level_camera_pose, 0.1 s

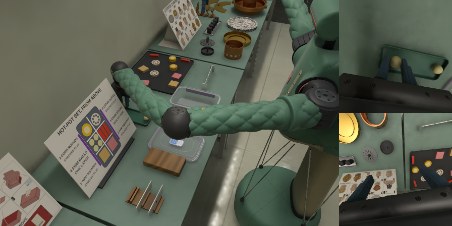R 212 705 1742, 0 100 0, -26 0 -97, 110. L -239 986 1168, 0 100 0, 92 0 -39, 26. Base. Camera 1863, 0 67 74, 100 0 0
R553676685500600500474500403110 L440747542500600500592500461026 B500500500

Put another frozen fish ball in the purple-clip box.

L447738542500600500592500461023
